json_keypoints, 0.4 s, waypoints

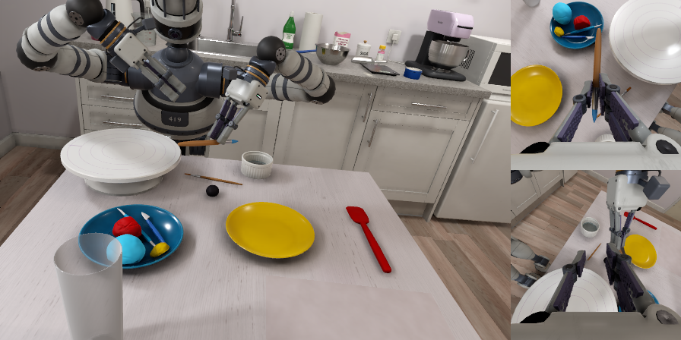R 437 37 1041, -13 74 -66, 91 36 23, 34. L 487 160 956, 37 -43 -82, -79 -62 -3, 10. Camera 1281 155 1297, -88 11 -47, 5 99 13
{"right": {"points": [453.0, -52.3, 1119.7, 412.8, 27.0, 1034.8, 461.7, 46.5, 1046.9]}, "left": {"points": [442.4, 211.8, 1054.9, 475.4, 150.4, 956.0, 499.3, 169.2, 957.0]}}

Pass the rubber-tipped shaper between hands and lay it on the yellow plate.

{"right": {"points": [453.3, -39.7, 1107.3, 413.7, 39.9, 1022.3, 462.8, 59.0, 1034.5]}, "left": {"points": [380.2, 216.8, 1088.0, 406.6, 154.2, 988.2, 431.0, 165.0, 991.6]}}
